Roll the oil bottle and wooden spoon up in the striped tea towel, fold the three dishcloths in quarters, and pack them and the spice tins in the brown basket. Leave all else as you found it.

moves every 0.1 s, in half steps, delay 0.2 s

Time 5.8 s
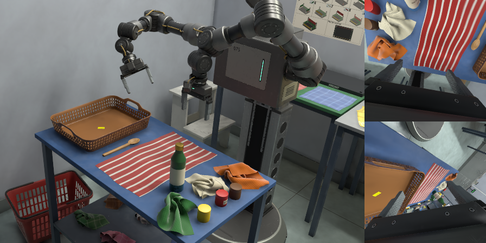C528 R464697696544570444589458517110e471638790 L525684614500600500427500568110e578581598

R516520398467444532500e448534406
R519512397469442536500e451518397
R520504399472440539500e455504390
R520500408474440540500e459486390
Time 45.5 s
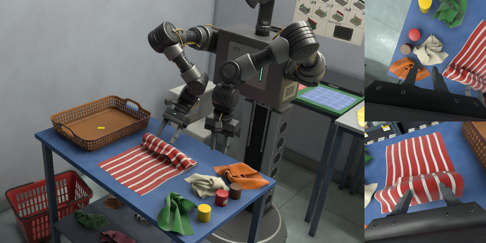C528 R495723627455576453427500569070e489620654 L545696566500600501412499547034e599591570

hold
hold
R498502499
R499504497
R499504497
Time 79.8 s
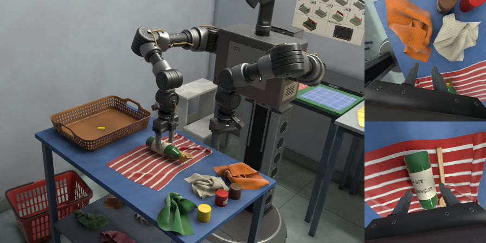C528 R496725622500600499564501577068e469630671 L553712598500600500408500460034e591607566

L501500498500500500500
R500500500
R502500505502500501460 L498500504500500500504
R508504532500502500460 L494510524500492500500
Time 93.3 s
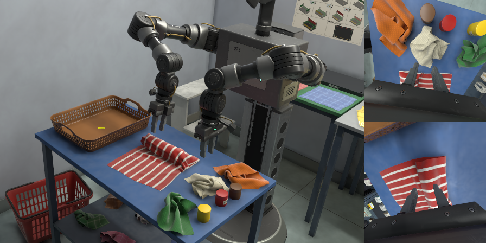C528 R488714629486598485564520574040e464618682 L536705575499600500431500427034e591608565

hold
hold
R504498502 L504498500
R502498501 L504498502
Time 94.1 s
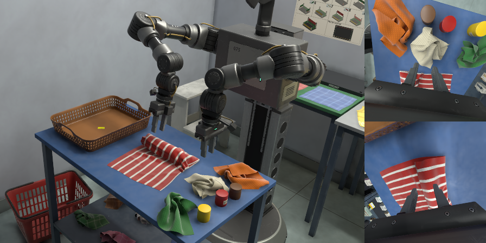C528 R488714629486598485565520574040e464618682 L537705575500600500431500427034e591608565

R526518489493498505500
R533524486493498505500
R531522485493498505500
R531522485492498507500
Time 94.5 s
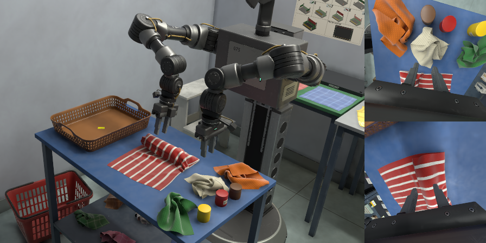C528 R491717627484597482563524573047e466620679 L537705575500600500431500427034e591608565

R529522488493498505500
R516522491496500503500
R502522492499500502500 L500500500
R494522494
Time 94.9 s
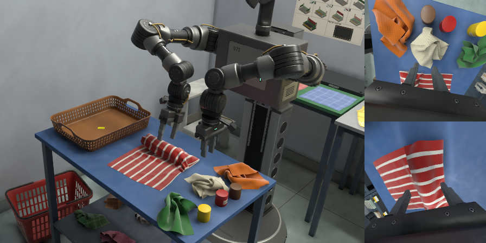C528 R498721624481595477562530573076e469624672 L537705575500600500431500427034e591608565

R494522494
R496522495
R496520495
R496520495
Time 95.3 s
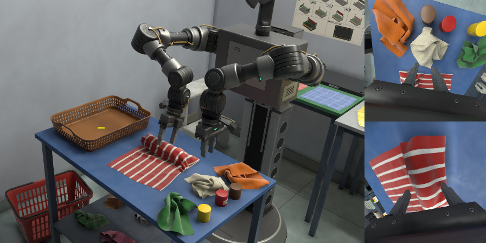C528 R497726623480595477562531573076e470628671 L537705575500600500431500427034e591608565

R496520495
R499514497
hold
hold
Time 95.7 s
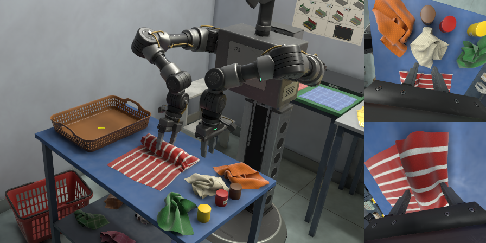C528 R496731622480595477562531573076e469632670 L537705575500600500431500427034e591608565

R500498500
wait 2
R498500499
R497500501
hold
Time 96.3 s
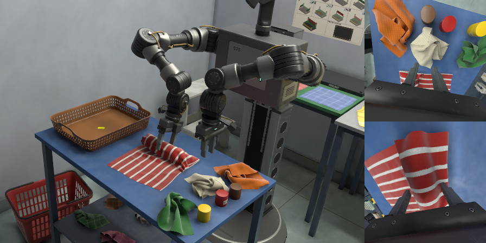C528 R496731622480595477561531573076e469632670 L537705575500600500431500427034e591608565

hold
R500500500
hold
R500500500500500500460
R500500500500500500460
R500500500500500500460
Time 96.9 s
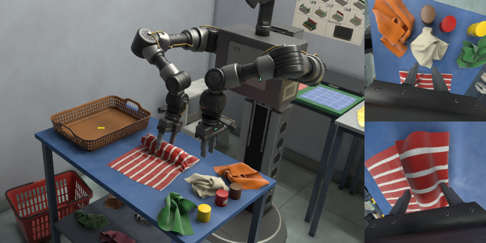C528 R495731622480595477561531573076e469632670 L537705575500600500431500427034e591608565

R500500500500500500490
R500500500500500500490
R500500500500500500490
R500500500500500500490
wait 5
R502498501
R504496502
R505496503e505490496
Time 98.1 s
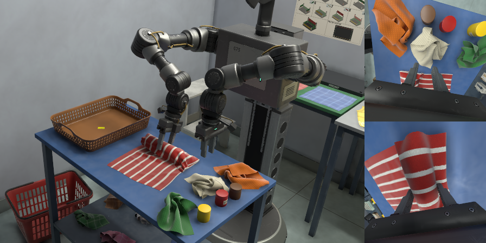C528 R495731622480595477562531573059e469632670 L537705575500600500431500427034e591608565

R506494506
R510494510
R515494515500498500500
R517496516501498498500
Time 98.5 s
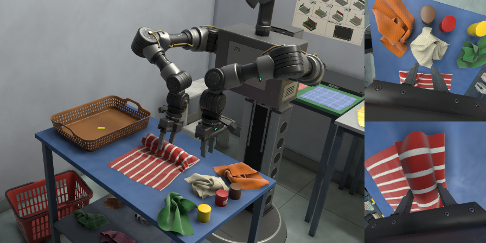C528 R496731623480595477561530573059e470631670 L537705575500600500431501427034e591608565

R516496517
R516498517502498496500
R517496516504498497500
R511496508510498494500
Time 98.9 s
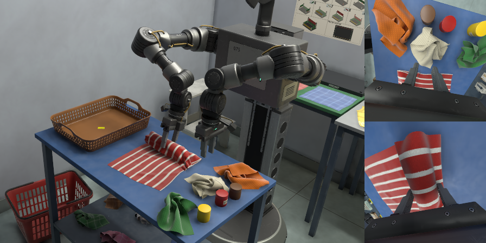C528 R500731626481596477561529574059e470631670 L536705575500600500431501427034e591608565

R504498502516500488500
R497498496517500484500
R497498496517498484500
R498498499517498486500
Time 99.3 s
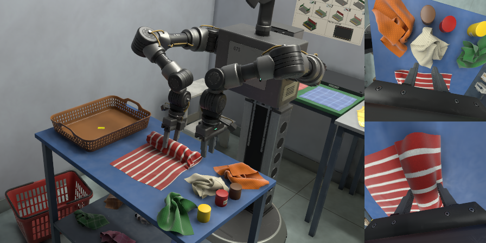C528 R501731628489598486562518576059e469631670 L537705575500600500431500427034e591608565

R498498499518500487500
R499498497519500485500
R499498497517500484500
R499496497517500486500
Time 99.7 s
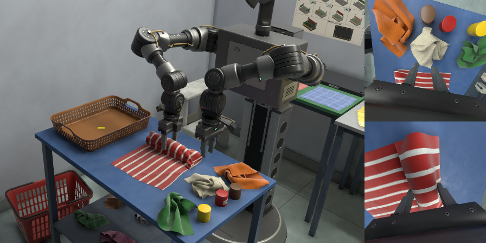C528 R501731627500600500563500578059e469632670 L537705575500600500431500427034e591608565

R498496499518498487500
R498496499518498487500
R499498497517500486500e521502477
R497500496516500488500
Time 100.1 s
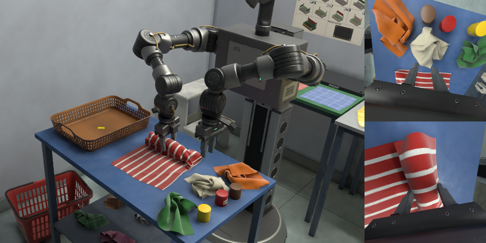C528 R500730626511598514561482577059e472633668 L536705575500600500431500427034e591608565

R497500496517498489500
R497500496518498487500
R497500496517500486500
R496502498516500488500
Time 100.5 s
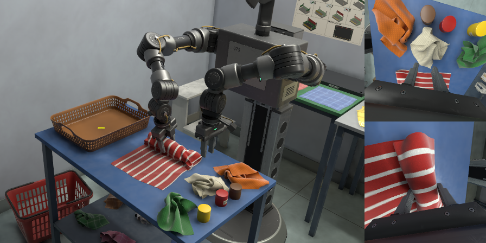C528 R500730626521594527557466574059e477634662 L537705575500600500431500427034e591608565

R498502499517498489500
R498502499518498487500e560518453
R497502496517500489500e564516453
R497502496510500494500
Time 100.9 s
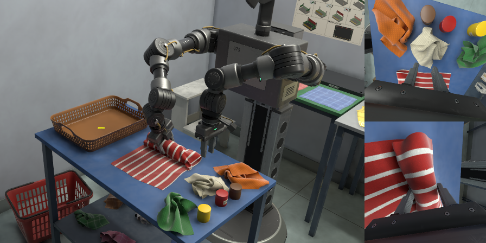C528 R499730625530587539553451569059e485637654 L537705575500600500431500427034e591608565

hold
hold
hold
R500502500
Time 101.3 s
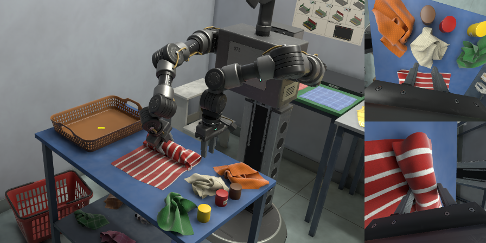C528 R499730624534583544550444566059e494640648 L537705575500600500431500427034e591608565

R500504500500500500525
hold
R499502502
R501498503
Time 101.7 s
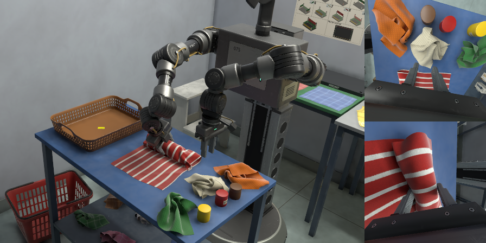C528 R499730624534583544550444566062e494640648 L537705575500600500431500427034e591608565

hold
R500496500
R500496500499500502500
R499498502492500507500
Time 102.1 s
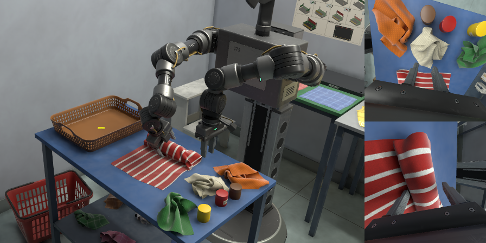C528 R499730625534583544550444566084e493640648 L537705575500600500431500427034e591608565

R499500502483500514500
R497498501477500517500
R498496499475500516500
R499496497475500516500
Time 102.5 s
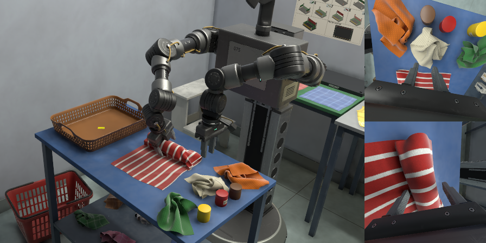C528 R499730625528589537554454570084e487637653 L537705575500600500431501427034e591608565

R501498498477500517500
R501498498476500519500
R500498500474500518500
R501500503473500520500
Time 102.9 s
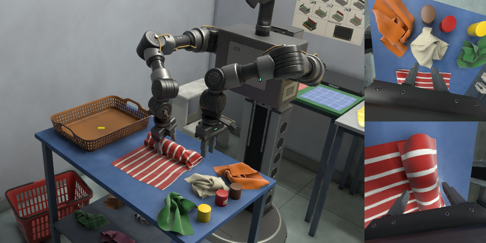C528 R499730625515597521559474577084e476633662 L537705575500600500431501427034e591608565

R502500501473500520500e480484525
R500498500474500518500
R500496500473498520500
R500498500473500520500
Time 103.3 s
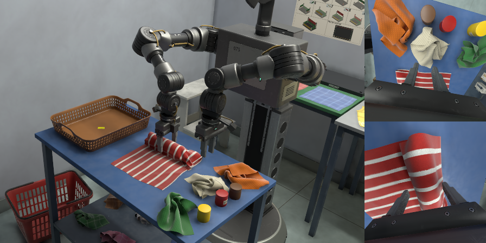C528 R499729625501600501561499579084e471630669 L536705575500600500431501427034e591608565

R500498500474500518500
R502498501476500519500
R502496501476500519500
R502496501483500514500
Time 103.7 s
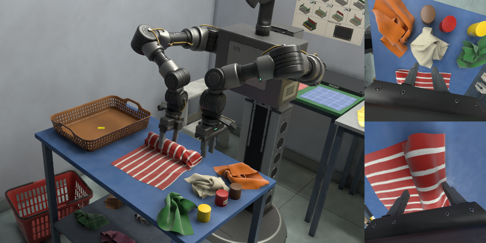C528 R499729625487597482559523577084e469629671 L537705575500600500431501427034e591608565

hold
hold
hold
hold
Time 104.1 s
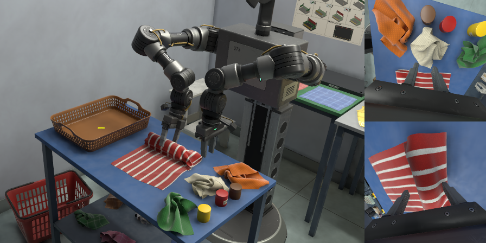C528 R499728625479594473557535575084e470629670 L537705575500600500431500427034e591608565

R502504501
R503508504
R503510504
R503508504499500497500
R501506503
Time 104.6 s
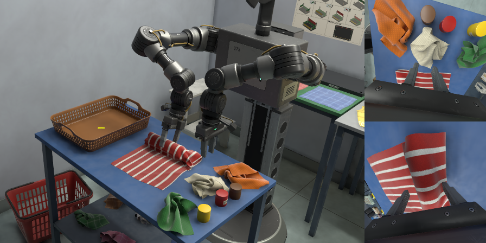C528 R499730625479594473557534575084e470630670 L537705575500600500431500427034e591608565

R501502503500500500500
hold
R501498498
R501498498500500500460
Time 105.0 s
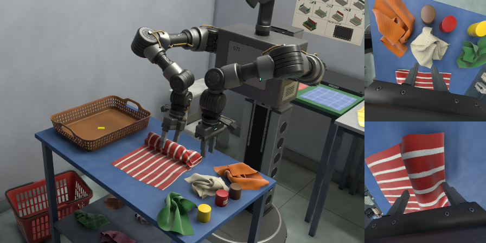C528 R500731626480594473557534575084e470631670 L536705575500600500431500427034e591608565

R500500500500500500460
R499500502500500500460
R500500500500500500460
R500500500500500500460
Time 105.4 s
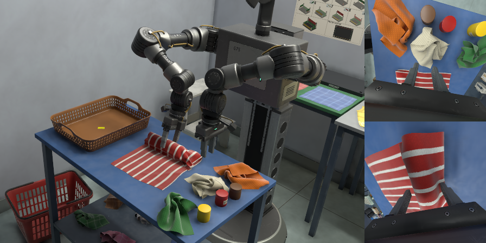C528 R500731626480594473557534575067e470631670 L537705575500600500431500427034e591608565

R500500500500500500490
R500500500500500500490
R500500500500500500490
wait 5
R499500497507500495500e503488499
R497498496517500489500
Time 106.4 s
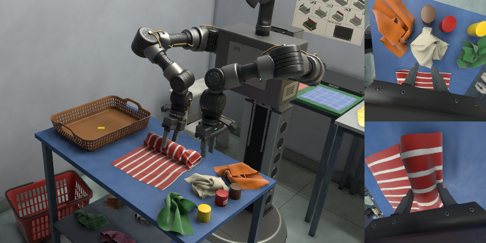C528 R500731626480594473557534575059e470631670 L537705575500600500431500427034e591608565

R497498494522500485500
R496500495520500484500
R497500496520498484500
R497500496522498485500
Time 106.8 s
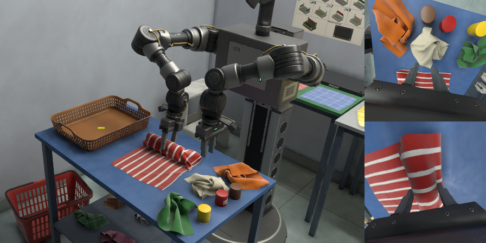C528 R499730625489598485559519578059e470629670 L537705575500600500431500427034e591608565

R497500496522500485500
R498500495520500484500
R497500496520500484500
R497500496522500485500
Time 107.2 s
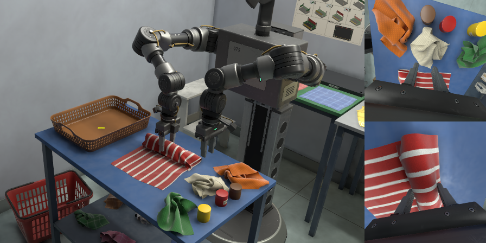C528 R498730624501600502560498580059e471630669 L537705575500600500431500427034e591608565

R497500496521500486500
R497500496521498486500
R497500496522500485500
R497500496520500484500
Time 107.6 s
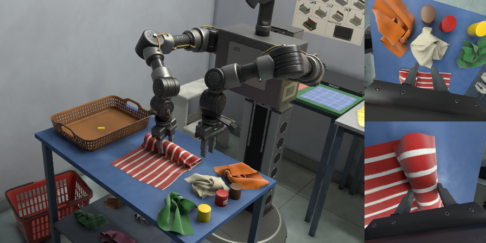C528 R498730623513597518558478578059e475632664 L537705575500600500431500427034e591608565

R497500496520500484500
R496500495521500486500
R497502496521498486500
R497500496521498486500e585528443
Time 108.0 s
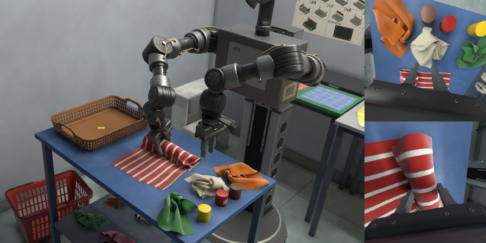C528 R497730622526591534554458573059e483636656 L537705575500600500431500427034e591608565

R498498495
R497500496503500499500
hold
hold
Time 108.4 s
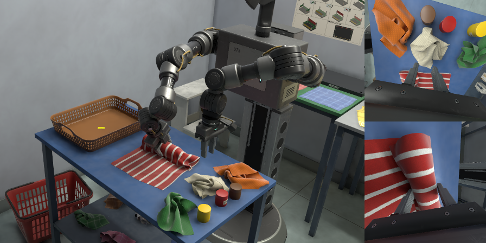C528 R497730621532584544550446568059e498641645 L537705575500600500431501427034e591608565

R500500500
hold
hold
hold
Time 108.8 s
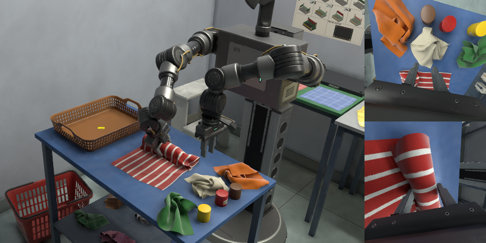C528 R497730621532584544550446568059e498641646 L537705575500600500431500427034e591608565

hold
hold
hold
hold
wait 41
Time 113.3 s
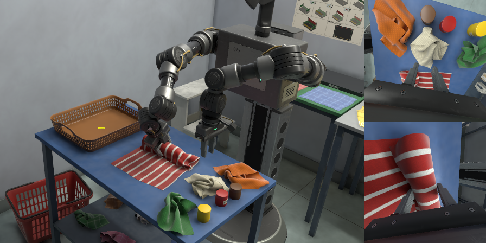C528 R497730621532584544550446568059e498641645 L537705575500600500431500427034e591608565

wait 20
L501506512509500509536
L500514525519500519500
L503516529523500524500
L501512528521498525500
L498512529521498525500
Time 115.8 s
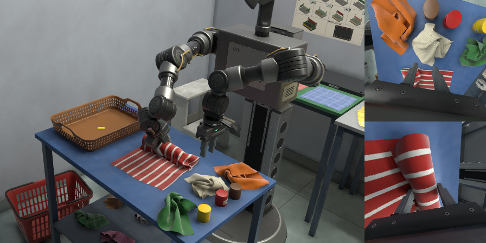C528 R497730621532584544550446568059e498641645 L537707578494600507431501427045e596611561

L497512530523500524500
L500512530523500524500
L501512528522500523500e554544472
L501512528522500523500e548544478
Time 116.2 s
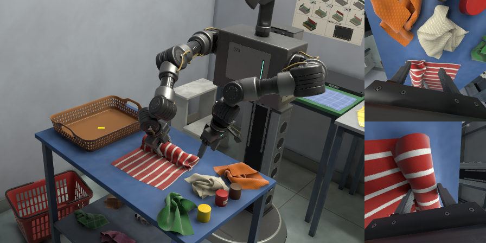C528 R497730621532584544550446568059e498641645 L536710584476594523432500427070e609619553

L500512530522500523500
L502512530523500524500
L501508528523500526500
L501508528523500526500
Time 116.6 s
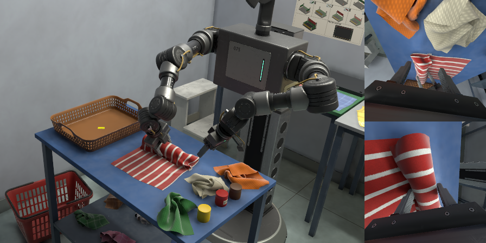C528 R497730621532584544550446568059e498641645 L537712590461584537432500427070e619629548

L500508525520500522500
L502506517513500514500
hold
hold
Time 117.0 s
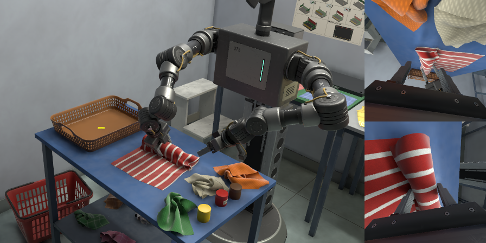C528 R497730621532584544550446568059e498641645 L537714596447569549432500427070e630641546

hold
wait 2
L498500499
L496500500
hold
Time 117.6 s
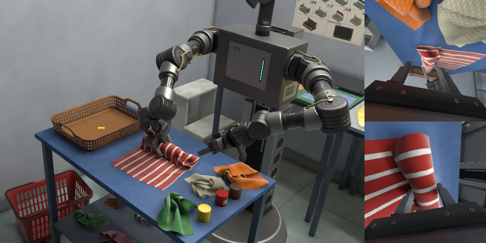C528 R497730621532584544550446568059e498641645 L537714596445567551432500427070e631643545

hold
hold
hold
hold
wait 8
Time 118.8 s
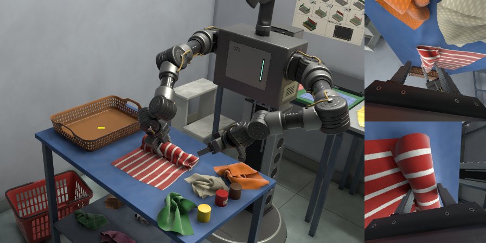C528 R497730621532584544550446568059e498641645 L536714596445567551432500427070e630643546

hold
hold
hold
hold
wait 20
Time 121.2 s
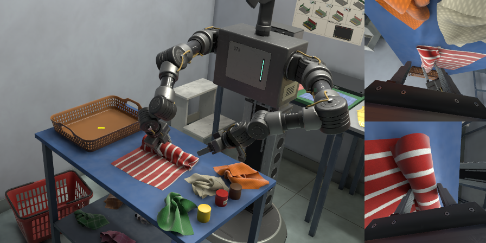C528 R497730621532584544550446568059e498641645 L536714596445567551432500427070e630643546

hold
R502496501
R503490504
R503484504
R503480504
R503482504497500501500e485476510
